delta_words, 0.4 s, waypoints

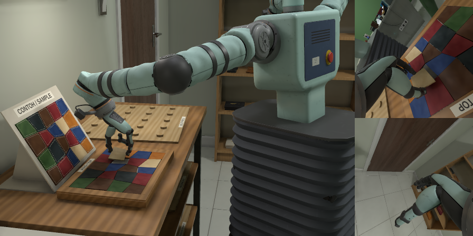R 374 211 1800, 0 100 0, -39 0 92, 81, tips 13 -10 103, 18 89 104, 3 90 105. L -165 438 1069, -10 99 10, -98 -12 14, 24, tips 13 -13 104, 13 -63 106, 6 -37 54. Base. Camera 486, 0 30 95, 100 0 0

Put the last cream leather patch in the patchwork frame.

R right 0 tipaway 0 L right 4 down 2 near 4 tipnear 1 close 15t500492499i501507499m500500501 B500500500
